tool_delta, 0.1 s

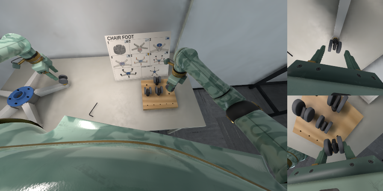R 170 484 312, 0 100 -1, 63 1 78, 46. L -573 488 408, 1 100 1, -42 0 91, 62. Base. Camera 616, 0 89 46, 100 0 0

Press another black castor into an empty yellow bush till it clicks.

R499490493500500449490 L500500500
